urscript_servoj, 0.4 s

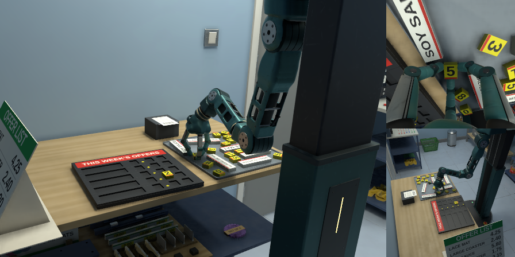R joints 8 8 103 28 -82 138, 475 -4 804, 1 1 -100, -79 -61 -1, 32, tips 0 -24 152, 21 12 151, -21 12 151. Torso joints 667. Base. Camera -674 781 1377, 79 -52 -32, -54 -84 5
servoj([0.1438, 0.1482, 1.8027, 0.4904, -1.4347, 2.4029])
rq_move(199)
set_thumb([0.000, -0.024, 0.152])
set_index([0.021, 0.012, 0.151])
set_middle([-0.021, 0.012, 0.151])
set_torso([0.667])
set_base([0.000, 0.000, 0.0000])

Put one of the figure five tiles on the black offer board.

servoj([0.1438, 0.1519, 1.8172, 0.4892, -1.4508, 2.4116])
rq_move(233)
set_thumb([0.000, -0.015, 0.148])
set_index([0.007, 0.004, 0.146])
set_middle([-0.011, 0.006, 0.147])
set_base([0.000, 0.000, 0.0005])
